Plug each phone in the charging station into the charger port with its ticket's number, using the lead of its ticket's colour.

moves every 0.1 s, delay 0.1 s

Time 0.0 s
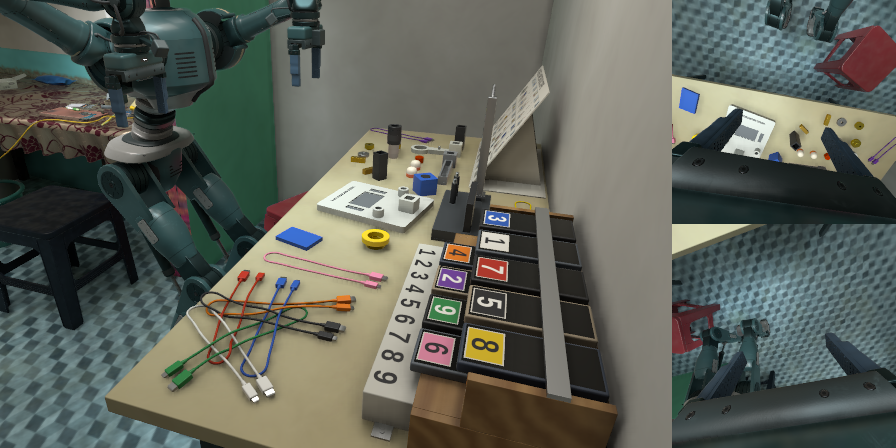C527 R401568500501600500463500407110e327504508 L479562569500600500537500593110e476518644

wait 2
R500501498501499499500
R500502496502498498500
R500504494503497497500
R500506493503496496500e492517493
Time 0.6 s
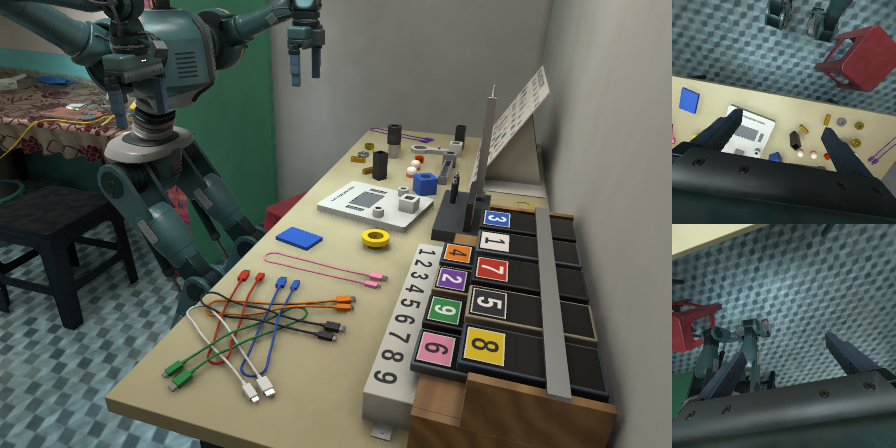C527 R401568499502600501465502406110e326505508 L479562569500600500537500593110e476518644

R501508491504494494500e491524490
R503510490506492493500e491526489
R504513490506490492500e495529488
R507516490506487492500e497532486
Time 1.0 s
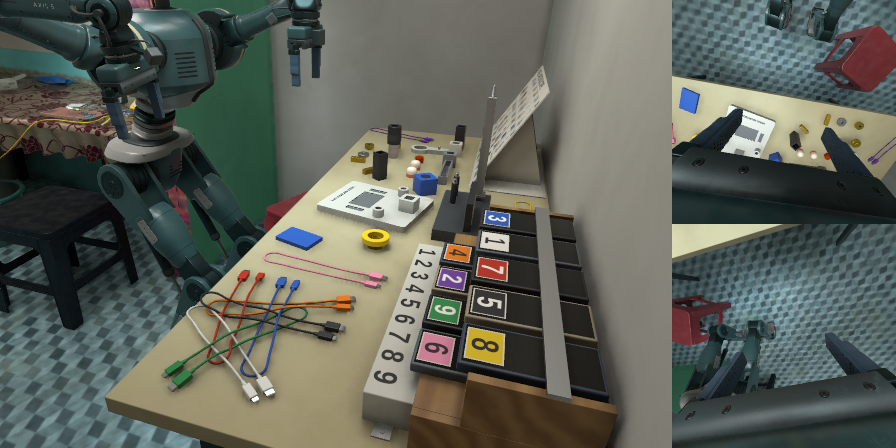C527 R401571495509599507472509405110e323514504 L479562569500600500537500593110e476518644

R510518492505485492500e500534485
R513521493505484491500e503534485
R517522495505482491500e509536483
R521523498503479491500e513534483
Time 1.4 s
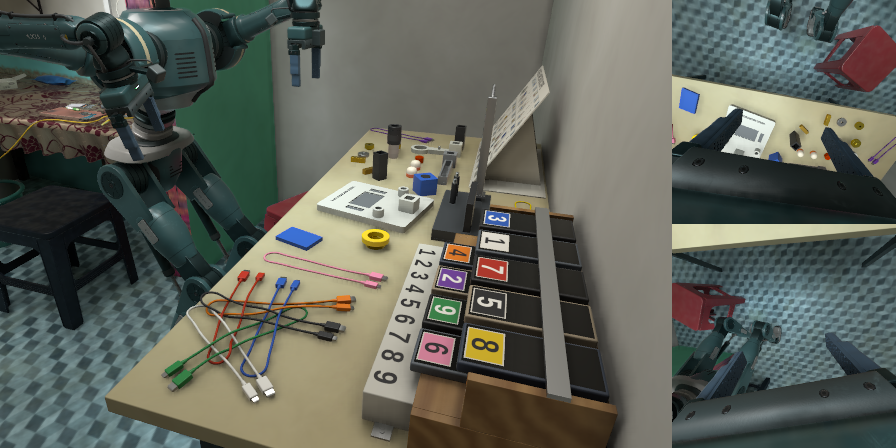C527 R405580491520596520497521402110e322529498 L479562569500600500537500593110e476518644

R524523501502477491500e519531483
R526521502500476492500e524527483
R528519503499475493500e528522483
R528517504497475494500e531515484
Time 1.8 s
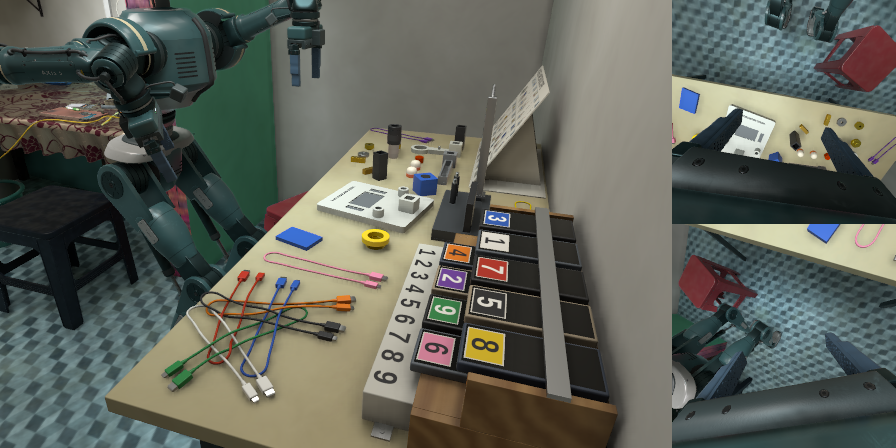C527 R414588491523592530528524407110e330542490 L479562569500600500537500593110e476518644

R528515504495475495500
R527511503494475495500
R525508502493476496500e531501491 Le500500499
R522506500492478497500e529495493
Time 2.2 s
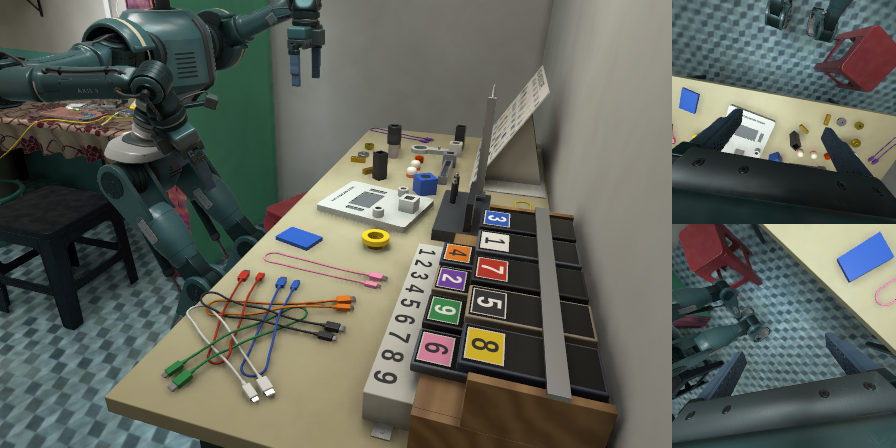C527 R428596492518593533567514427110e344548485 L479562569500600500537500593110e475518644

R522503498491478497500e530490494 Le500499500
R519502497492481499500e526489497
R514499495493484499500e520491498
R510498495493487500500e516491499
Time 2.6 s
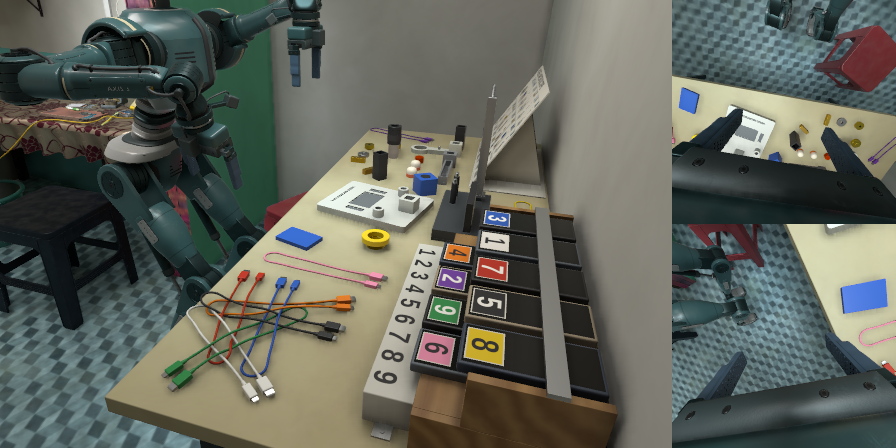C527 R437598492511596527586504450110e356545482 L479562569500600500537500593110e476518644

R507499495494490500500e511491500
R505499497496493500500
R503499498498496500500
R502499499499499500500
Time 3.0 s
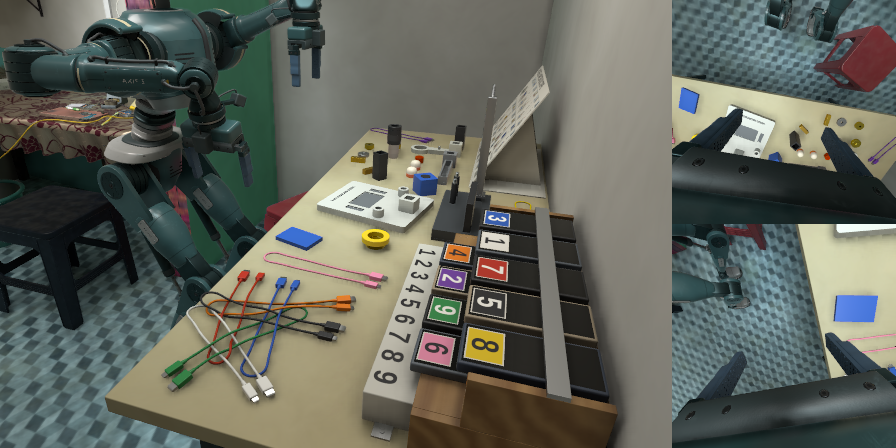C527 R440597490507598521594500465110e362541482 L479562569500600500537500593110e475518644

hold
R500500500
hold
R500500500500500500460 L500500501500500500460
R500503500500500500460 L501505507499500498460
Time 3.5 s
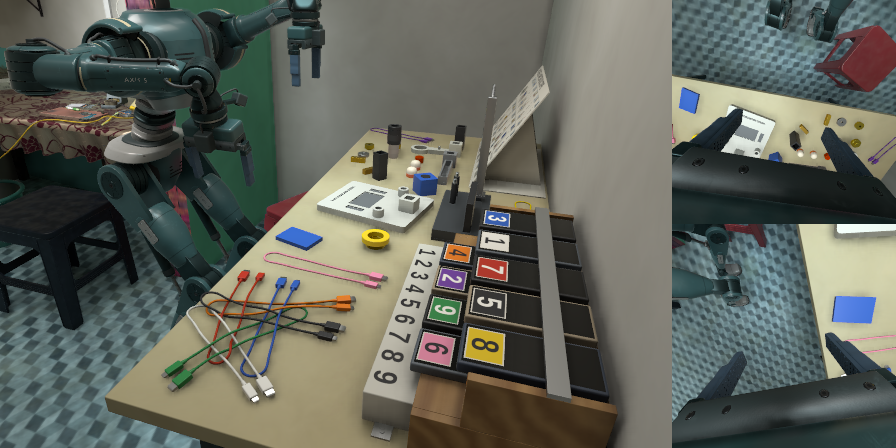C527 R441597490507598520594500466110e363541482 L479562569500600500537500593110e475518644

R500506500500500500460 L502512516498500496460
R500509500 L504518526498500494460
R500512500500500500460 L505523533497500492460
R500515500500500500460 L505526537496499491460
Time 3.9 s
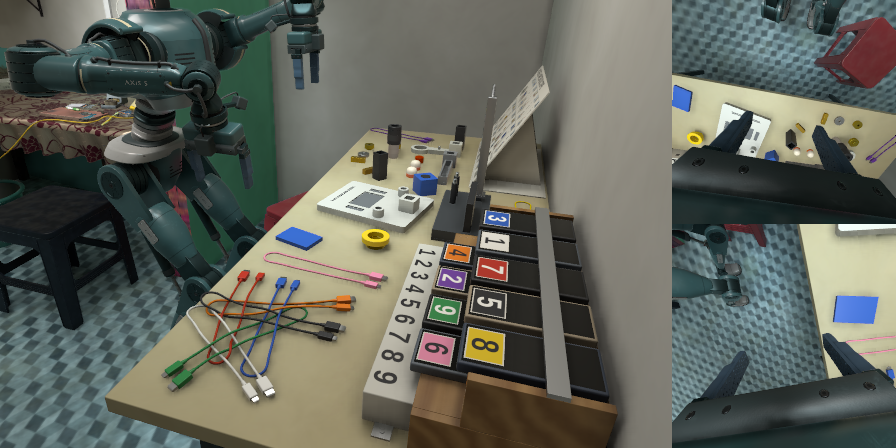C527 R441599490507598520594500466099e363542482 L480567575506600498537500593079e478519652

R500516500499500500460 L505526538496499491460
R500517500499500500460 L505526538497500491465
R500517501500500500460 L505526538497500491500
R499516500500500500460 L504526538497500491500e497508541
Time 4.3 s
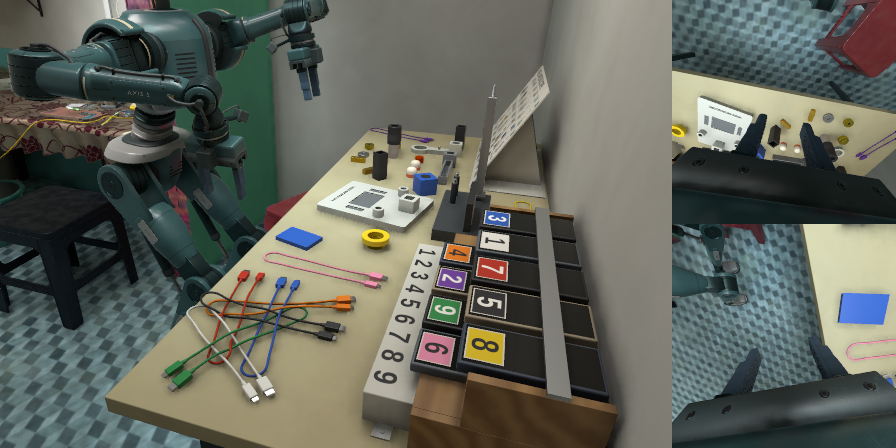C527 R441606490507598519594500466063e363543482 L482578592520598492536500593043e481523671

R500514500500500499464 L504526538497500491500
R500511500 L505524536497500492500
R500510500500500500500 L505523534498500492500
R500508500 L503519527498500493500
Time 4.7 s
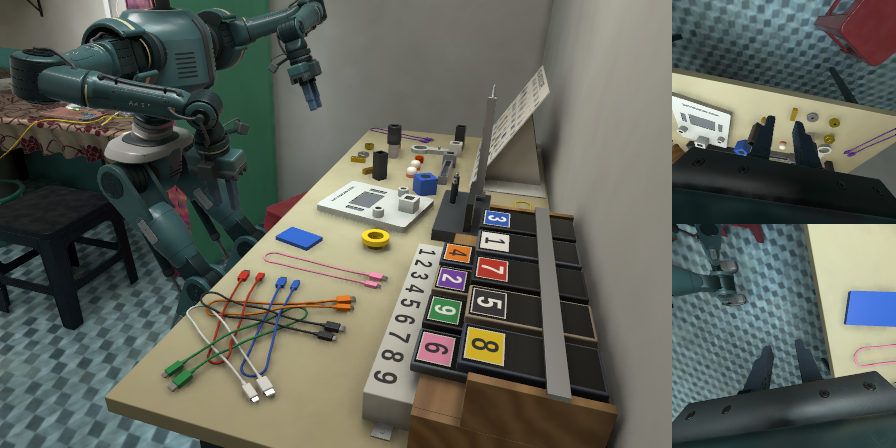C527 R441612490508598519594500466031e364544482 L484588606531594488537500593026e479528689

R500506500 L502513519498499495500
R500504500 L501507511
hold
hold
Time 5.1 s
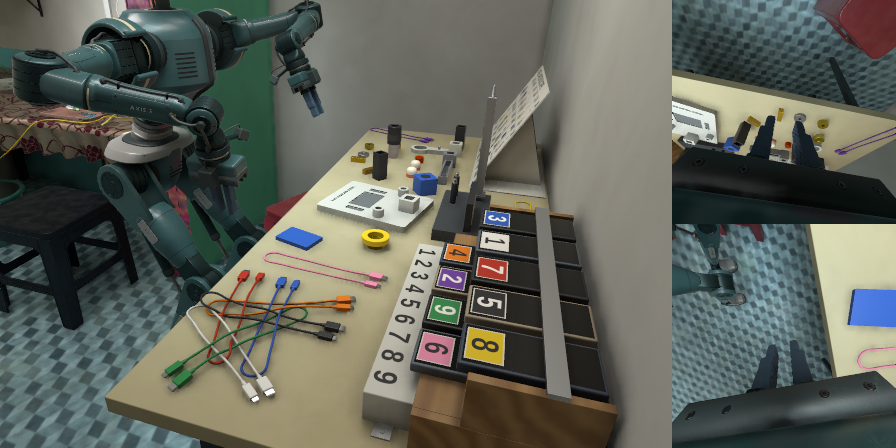C527 R441615490507598519594500466018e364545482 L485595617540591484536500593026e476533699

hold
hold
B501498501
B502495501
B503491502
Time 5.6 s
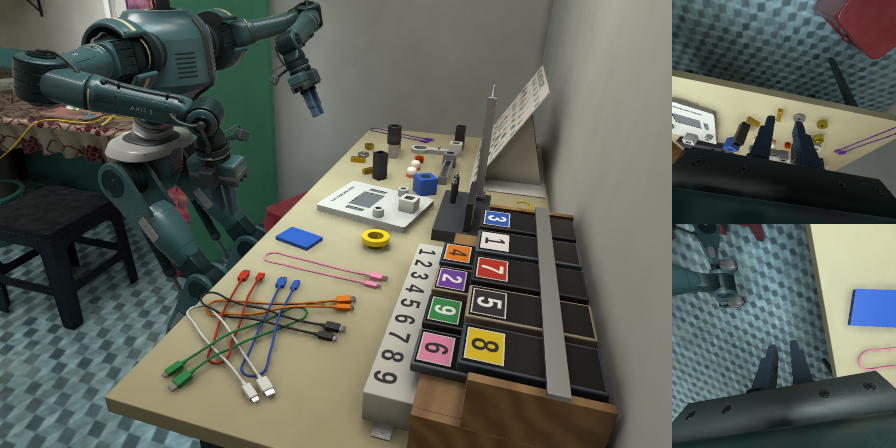C527 R441615490507598519594500466018e364545481 L485595617539591485536500593026e476533699

B504488503
B505485504
B507483504
B508480505
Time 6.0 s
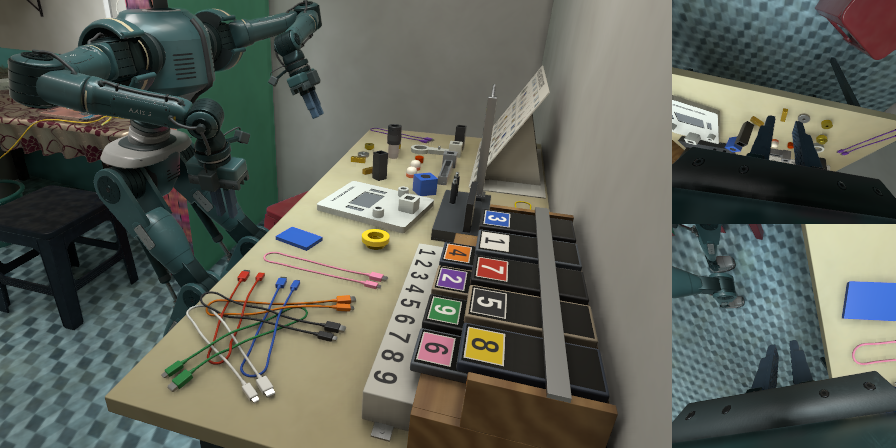C527 R442615485507598519594500466018e365545476 L485595613540591485535500594026e475533695

B509477506
B509474506
B510472507
B511470508
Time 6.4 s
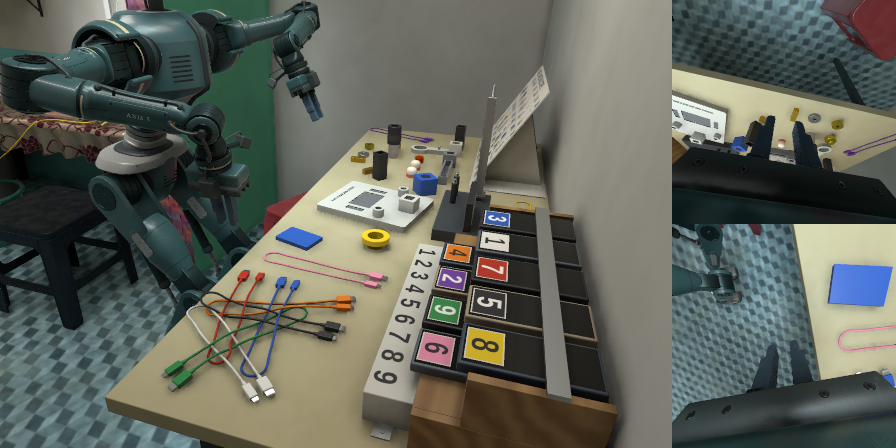C527 R444615475507598519595500468018e368545465 L485595604540591486533500594026e474533686

B512469508
B512467508
B513465508
B513464509
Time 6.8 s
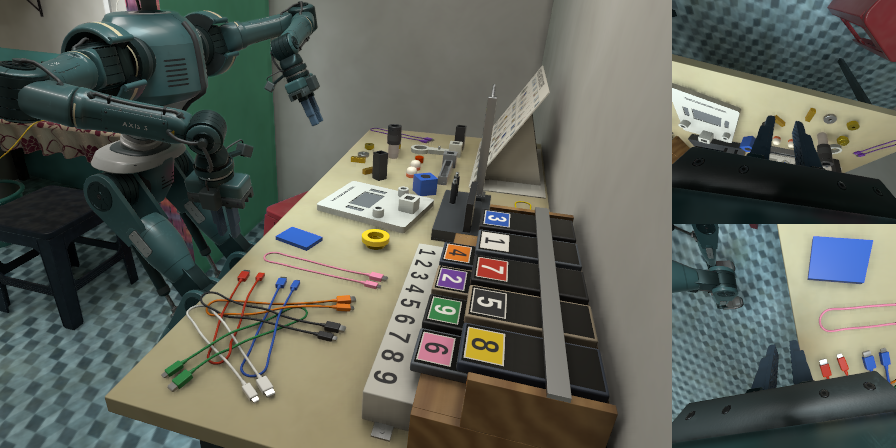C527 R447615463506598519596500470018e371545451 L485595592540591487531500595026e472533673

B514463510
B514462510
B515461510
B515461509
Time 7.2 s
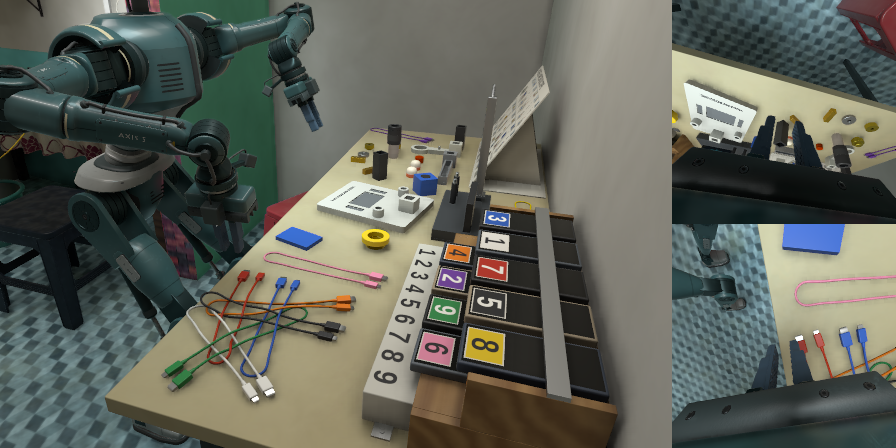C527 R452615447506598520596500473018e376545433 L486595578540591488528500596026e470533659

B515461509
B514462510
B514462510
B514462509
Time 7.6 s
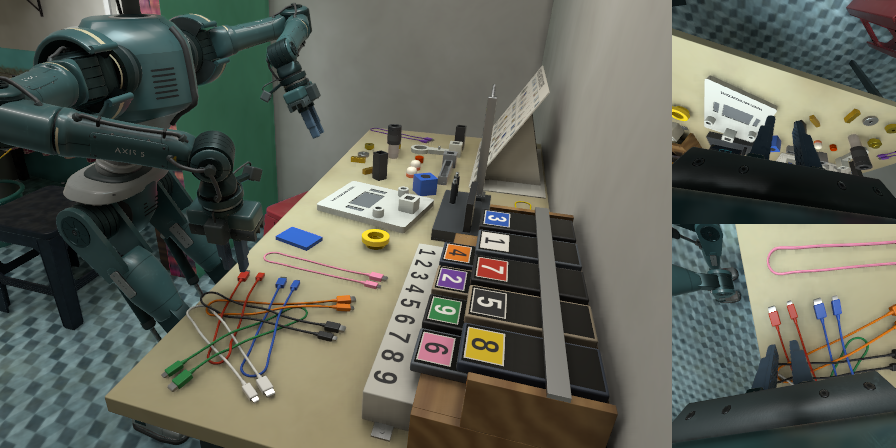C527 R457615431505598520597500476018e381545415 L487595563541591489526500597026e469533643

B514463509
B513464509
B512466509
B512468508
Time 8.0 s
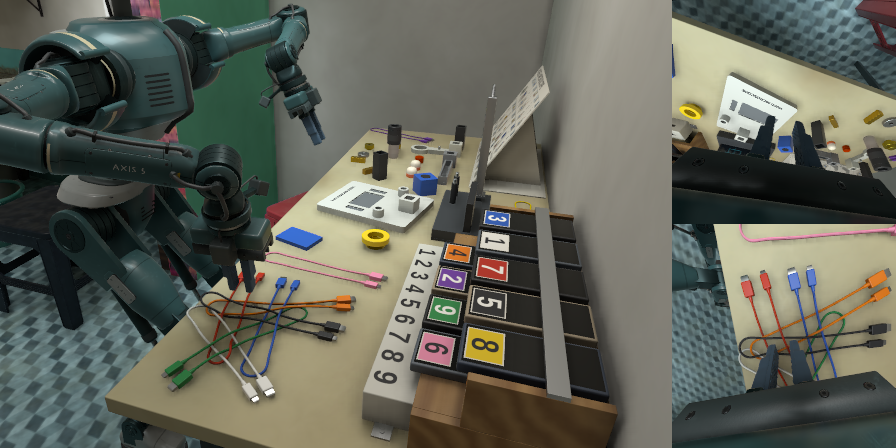C527 R461615418505598520598500478018e387545398 L488595550541591490523500597026e468533629

B512470508
B511471507
B510473507
B509476506
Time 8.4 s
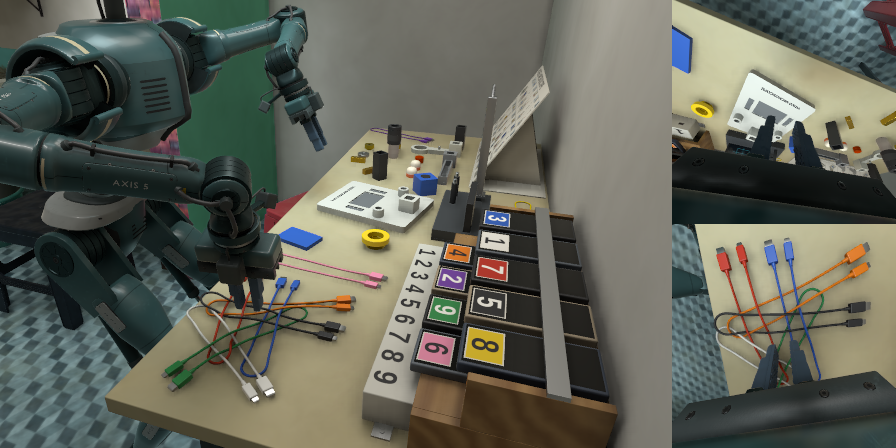C527 R466615404504598520598500481018e392545384 L490595537541591491520500598026e467533616

B508479505
B507481505
B505484504
B504487503
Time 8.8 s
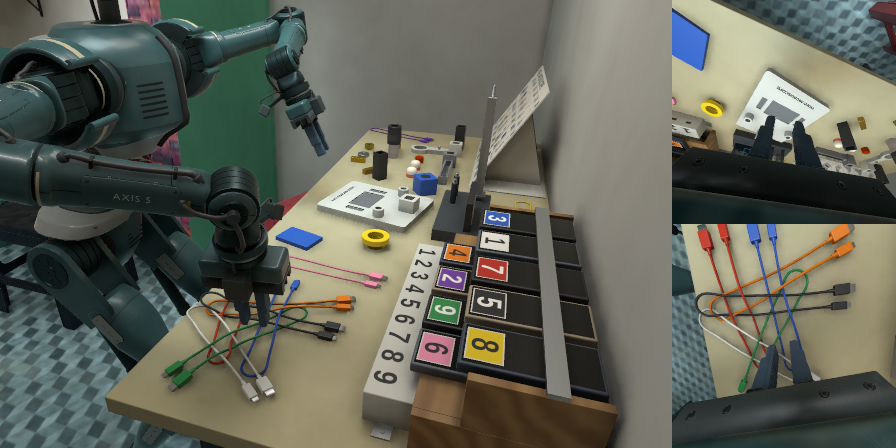C527 R469615396504598520598500483018e396545374 L491595529541591492519500598026e467533608

B504490502
B503493502
hold
hold
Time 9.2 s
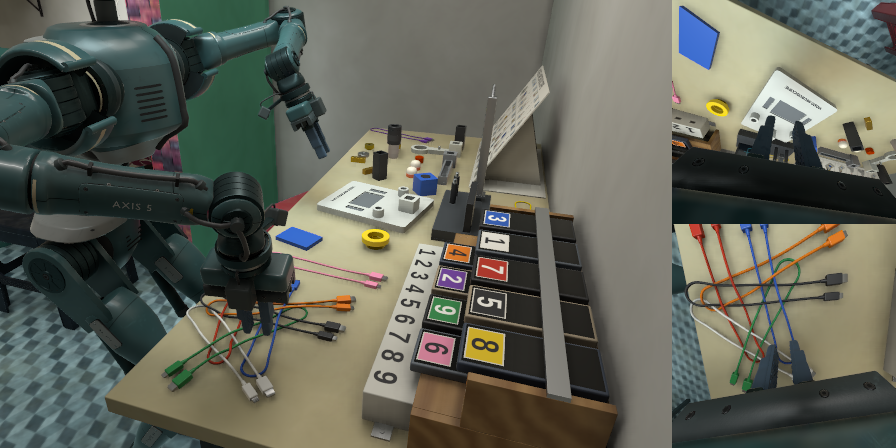C527 R471615391504598520599500484018e398545369 L492595524541591492518500598026e467533603

L500500501
hold
hold
hold
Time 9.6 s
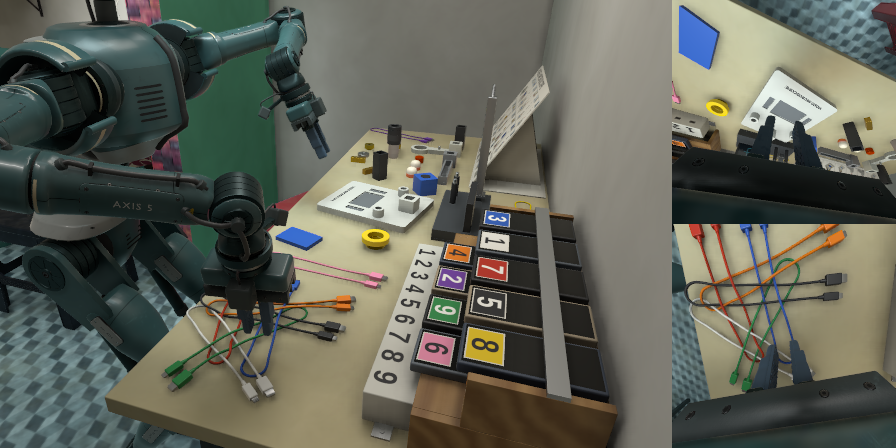C527 R471615391504598520599500484018e398545369 L492595525542591492518500598026e467533603

R504507499
R507515498
R507521498
R506521498
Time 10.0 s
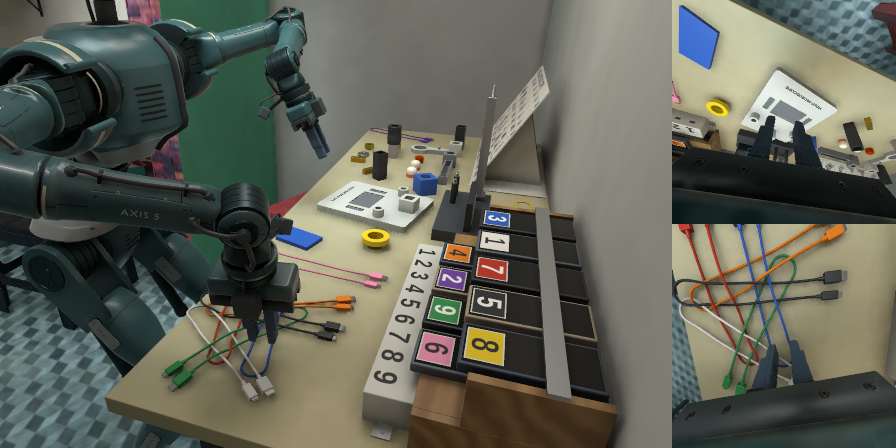C527 R473619390503598520599500483018e400546369 L492595525541591492518500598026e467533603

R504517499
R501512500
R500508500
R500505500
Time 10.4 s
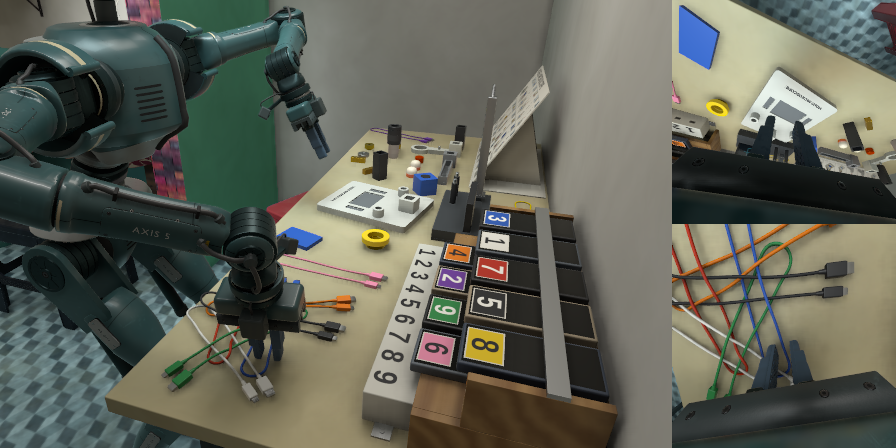C527 R474626390503598520599500484018e403548370 L492595525541591492518500598026e467533603

hold
hold
R500501500500500500483
hold
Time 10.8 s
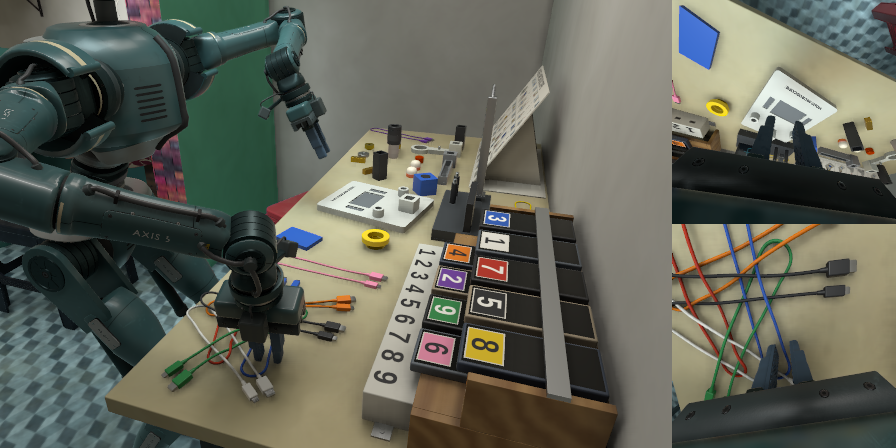C527 R475627390504598520599500484017e403548370 L492595525542591492518500598026e467533603

hold
hold
hold
hold
R503491502
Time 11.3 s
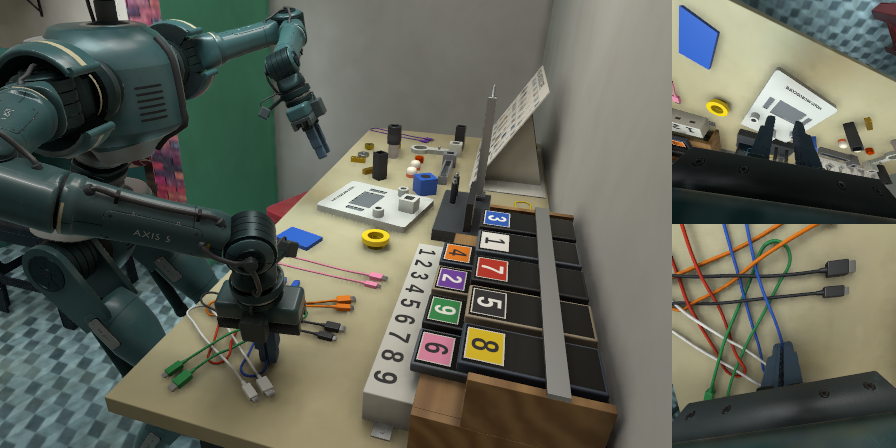C527 R475627390504598520599500484003e403548370 L492595525542591492518500598026e467533603

R507481506
R514472512500505500500
R517469516500509500500e510489503
R520467519500510500500e515486505
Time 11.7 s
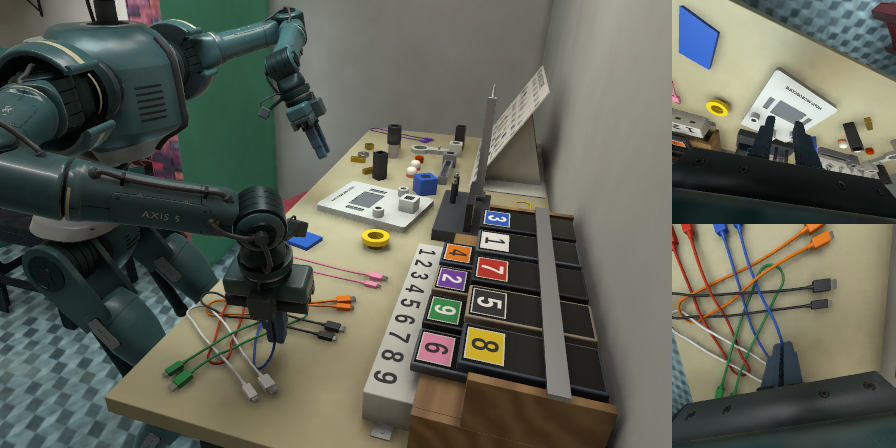C527 R478620393504598520598500481003e405546370 L492595525542591492518500598026e467533603

R521469520500510500500
R521469521500510500500
R520469522501509500500
R520469521501508500500
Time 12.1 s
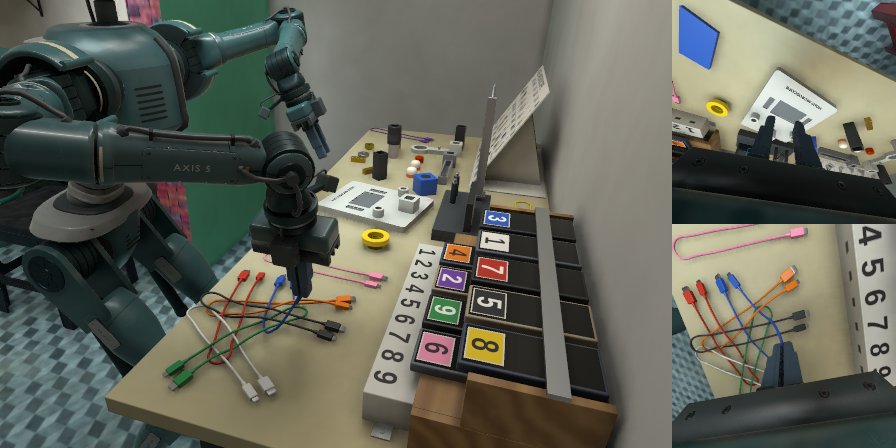C527 R488604403507598519593500464003e411541373 L492595525541591492518500598026e467533603

R520469521500508500500
R519468521500507500500
R518468521500507500500e518483512
R518467520500507499500
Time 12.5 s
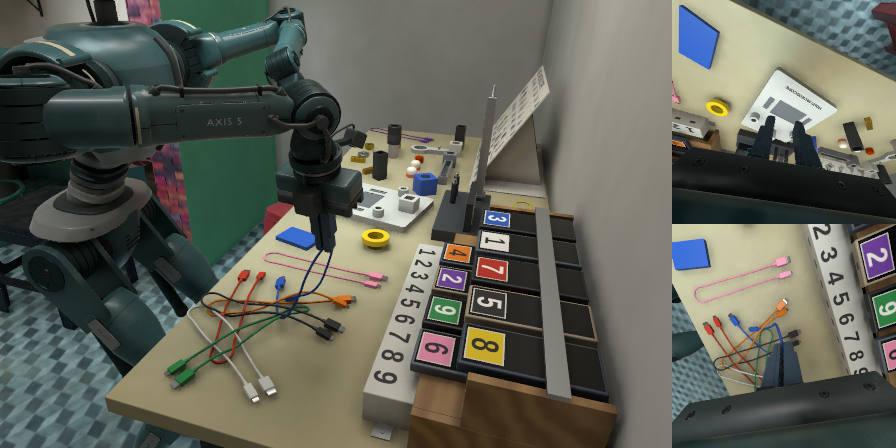C527 R496590412509598519589500454003e419536377 L492595525542591492518500598026e467533603

R517466519500507499500
R516466518500507500500
R516465518500507500500
R514464517500506500500e514481517
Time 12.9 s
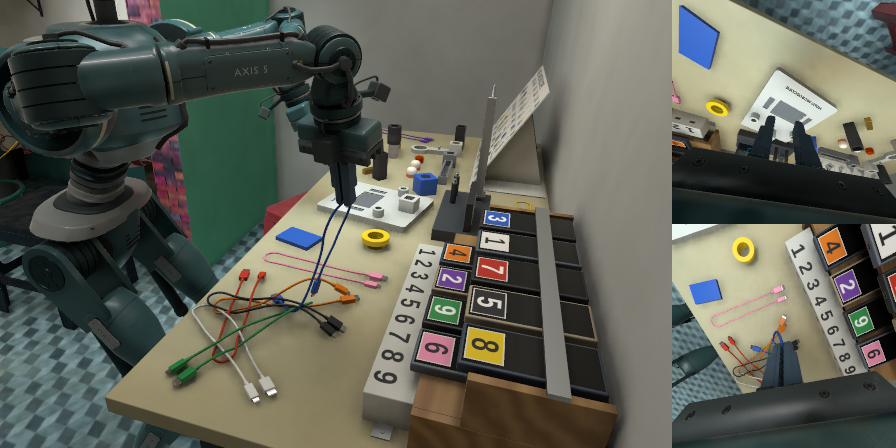C527 R503577419511598517584500446003e427529383 L492595525542591492518500598026e467533603

R513463516500506500500e513480518
R512462515500506500500e512481519
R511462514500506500500
R510462512500506500500
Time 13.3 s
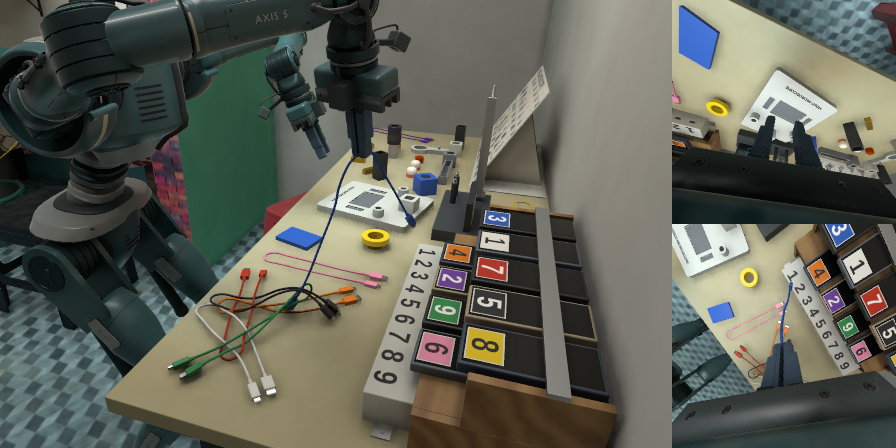C527 R509559427513598516578500437003e433521391 L492595525541591492518500598026e467533603

R508464510500506500500
R506469508500505500500
R505474506500504500500
R504477504
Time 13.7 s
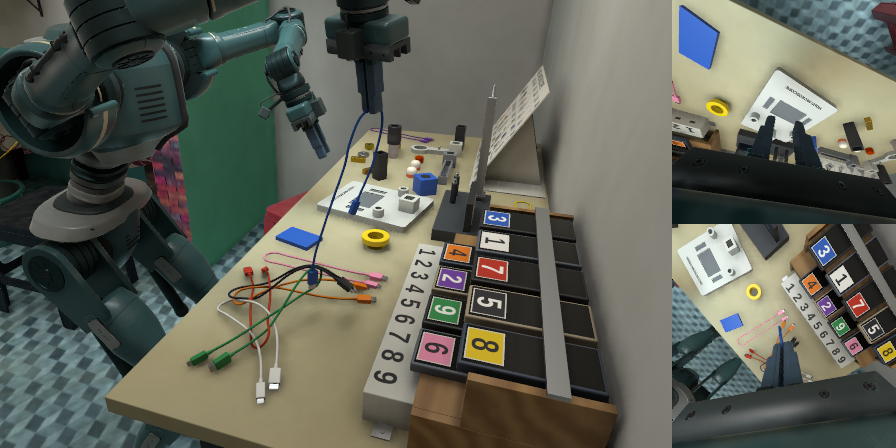C527 R512544431514598515572501431003e437514399 L492595525542591492518500598026e467533603

R503479504e503488513
R502482503
R501487502
R500494501
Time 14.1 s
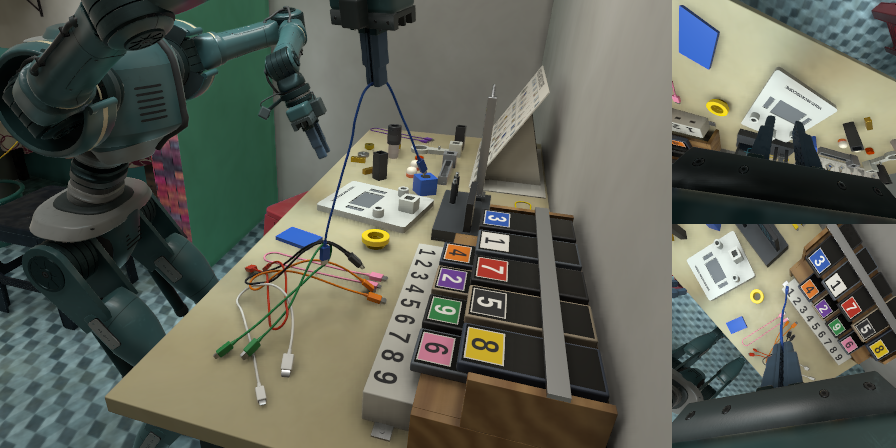C527 R513536432514598515572500430003e439510404 L492595525542591492518500598026e467533603

R500498500
hold
hold
hold
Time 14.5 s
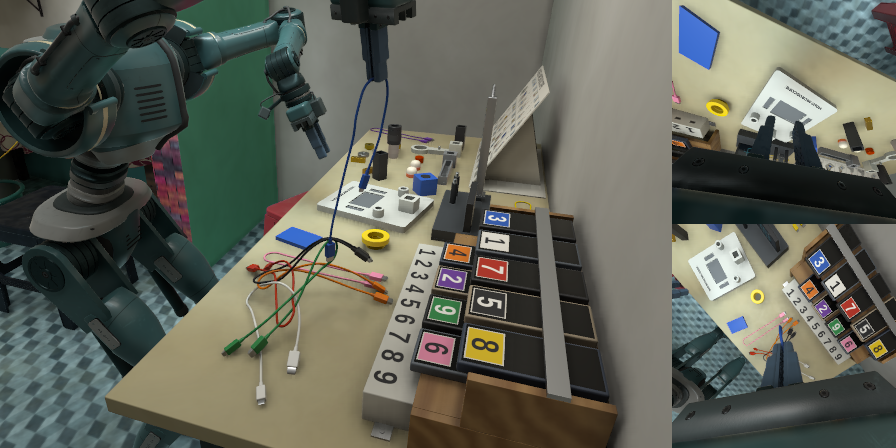C527 R513535432514598515572500430003e439509405 L492595525541591492518500598026e467533603

hold
hold
hold
hold
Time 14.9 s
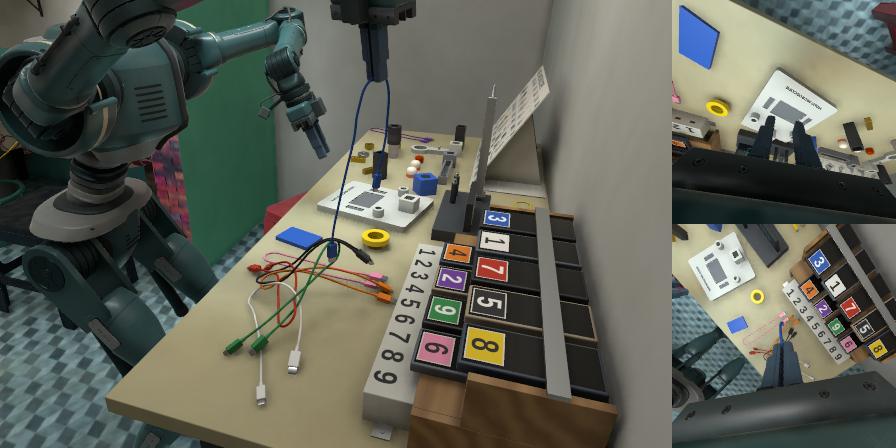C527 R513535432514598515572500430003e439509405 L492595525541591492518500598026e467533603

hold
hold
hold
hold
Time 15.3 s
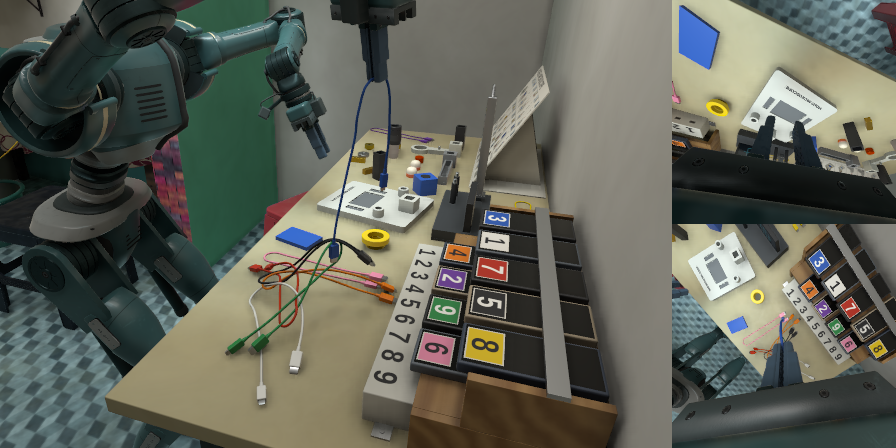C527 R513535432514598515572500430003e439509405 L492595525541591492518500598026e467533603

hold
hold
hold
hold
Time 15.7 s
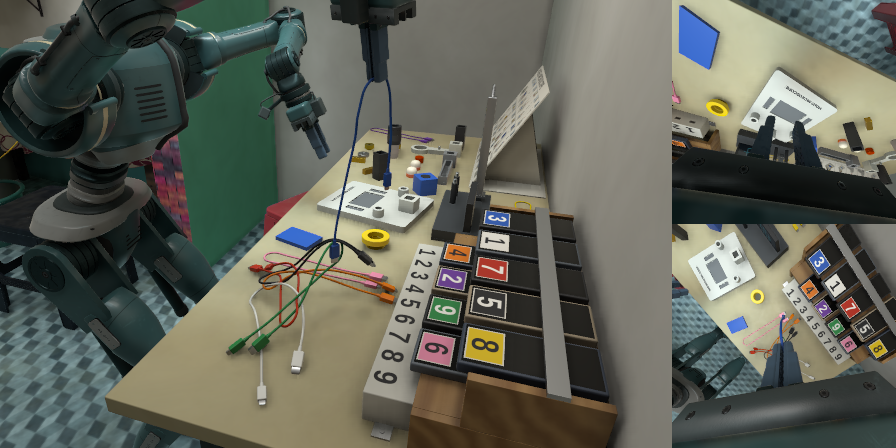C527 R513535432514598515572500430003e439509405 L492595525541591492518500598026e467533603

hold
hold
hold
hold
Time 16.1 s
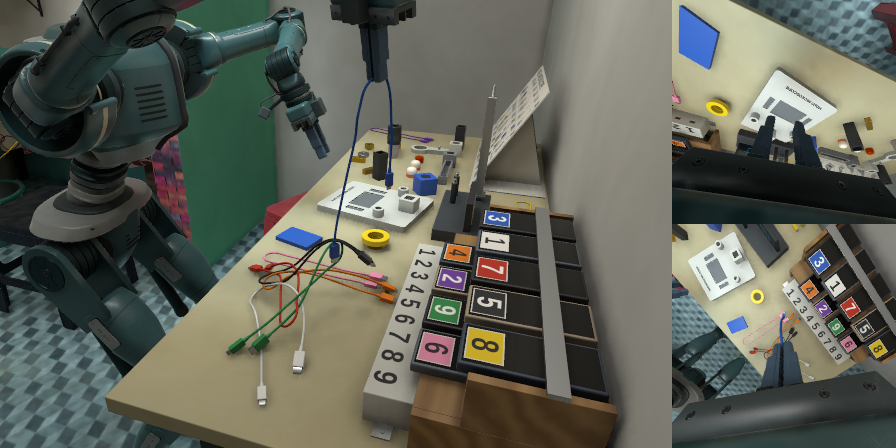C527 R513535432514598515572500430003e439509405 L492595525541591492518500598026e467533603

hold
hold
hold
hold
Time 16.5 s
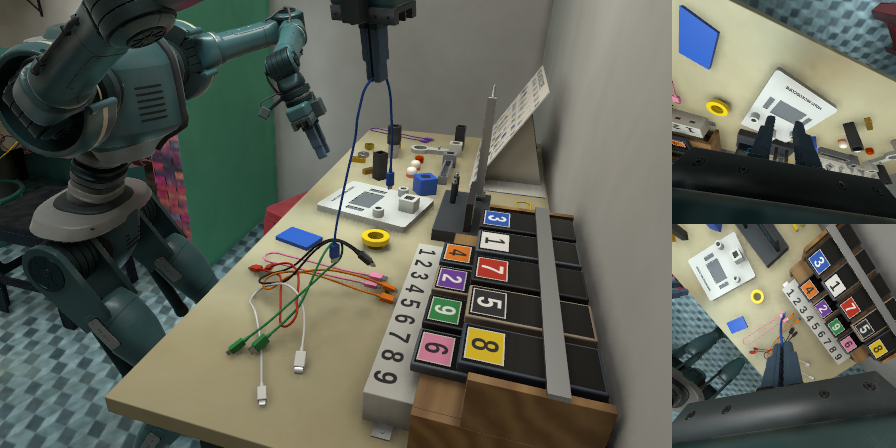C527 R513535432514598515572500430003e439509405 L492595525541591492518500598026e467533603

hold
L500501494500496503504
L501501487501492506500
L502502481501489508500
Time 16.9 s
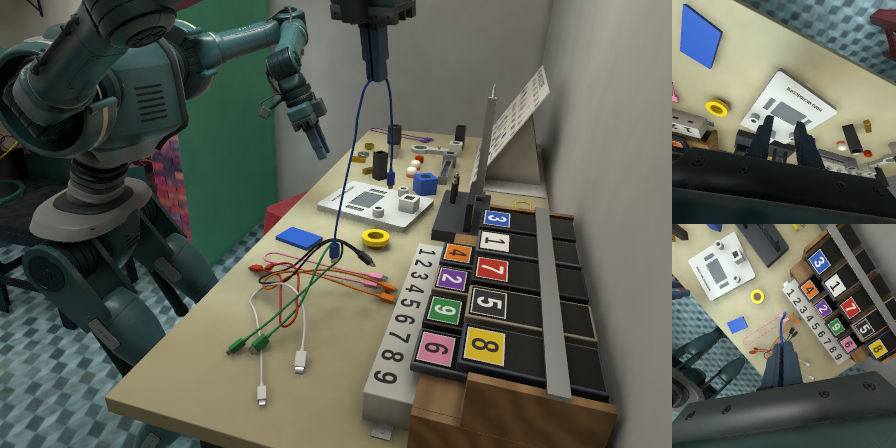C527 R513535433514598515572500430003e439509405 L492595523539592494514500599030e468533602

L502502478500487510500
L501502477500487511500
L501502476500486510500
L501502475499486510500
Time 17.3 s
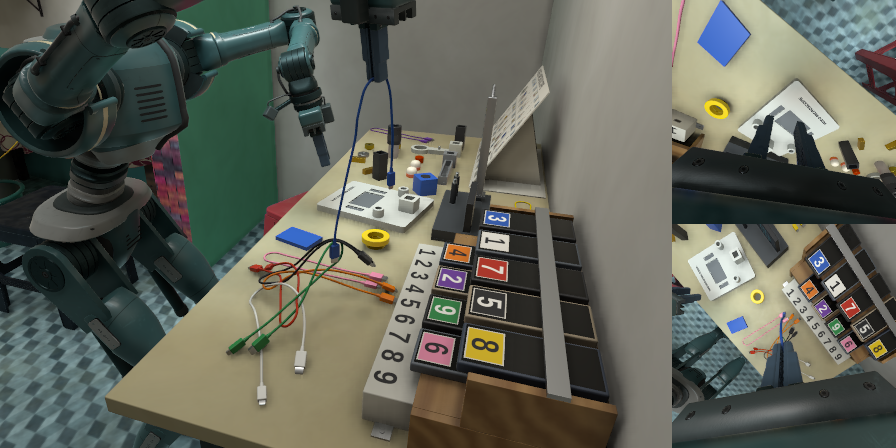C527 R513535432514598515572500430003e439509405 L493596513525597501495500600030e475532589

L501503476498486511500
L502502475497486511500
L501502475497486510500
L501502475497486510500
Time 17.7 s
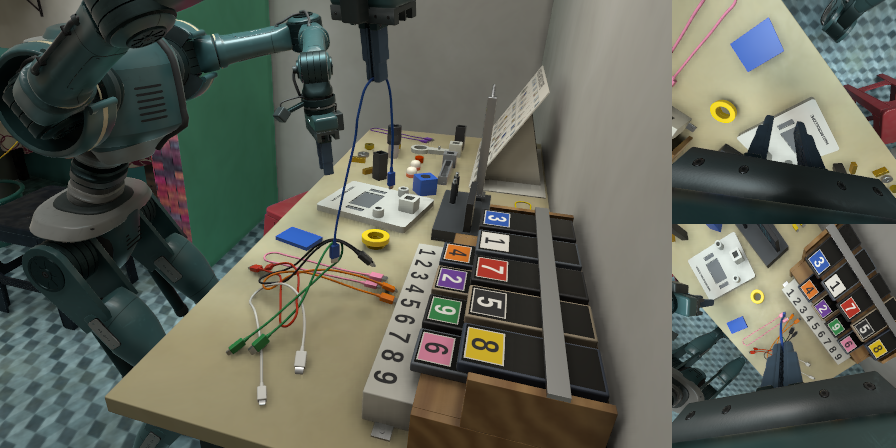C527 R513535432514598515572500430003e439509405 L493597504511599503475500597030e480534577

L502501475496486509500
L502501475495486509500
L502501474495486509500
L502502474494486509500e503507482
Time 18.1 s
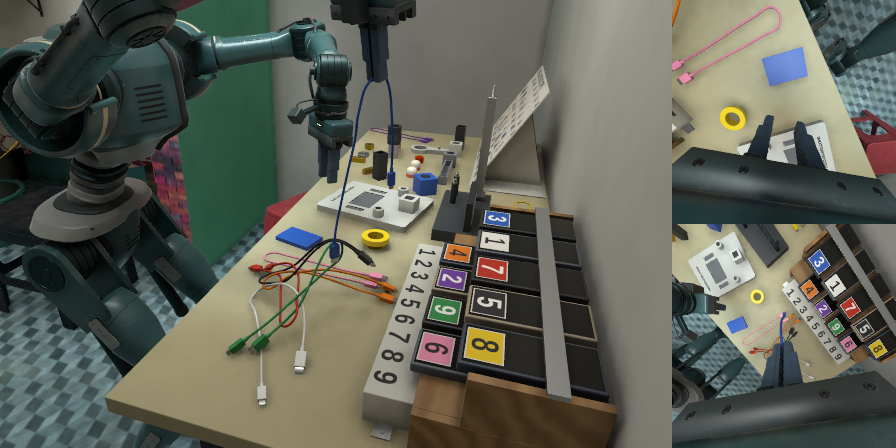C527 R513535432514598515572500430003e439509405 L494598491494600497453500588030e482537568

L502502474493486509500e502507486
L503501474493486508500
L503501473493486508500
L503501473493487508500
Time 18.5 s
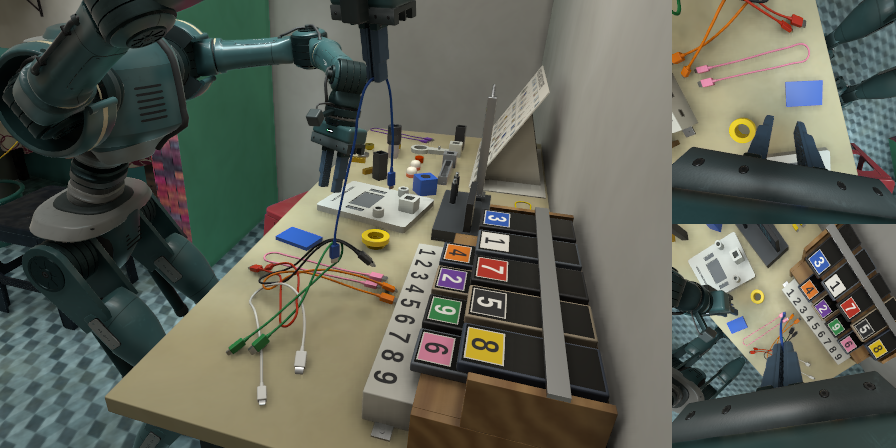C527 R513535432514598515572500430003e439509405 L495598481484598487437500578030e483541561

L503501473492486507500
L503500472492486507500
L504500473491486506500
L504501472491486505500
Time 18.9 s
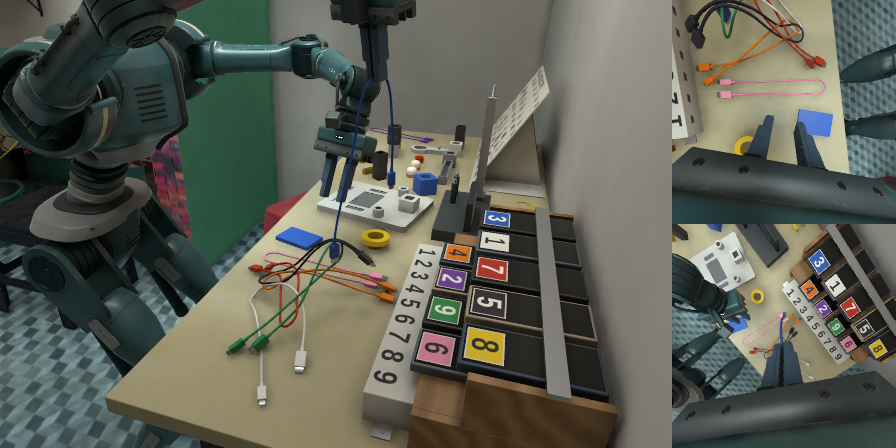C527 R513535432514598515572500430003e439509405 L496598467476592470421499561030e483545556

L505501473491486505500
L505500472491486505500
L505499472490486504500
L505500473489486504500
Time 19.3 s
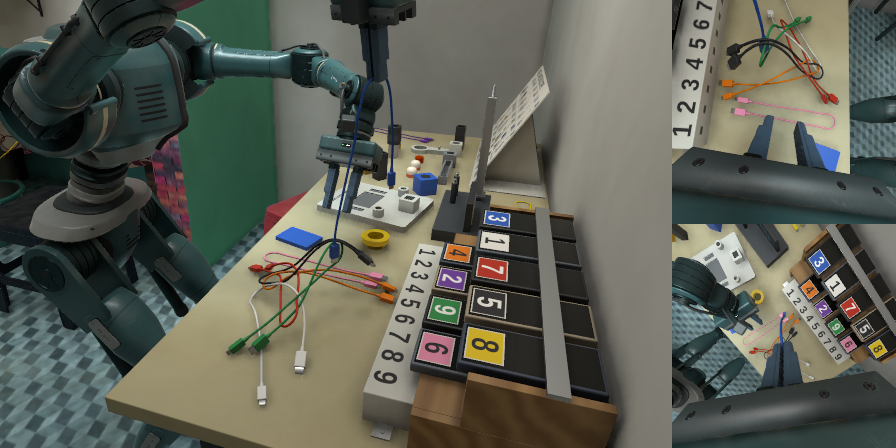C527 R513535432514598515572500430003e439509405 L498598455478585453409500542030e483550552

L505500473489486504500
L506500474490486503500
L506499476491487502500
L505500480492489501500
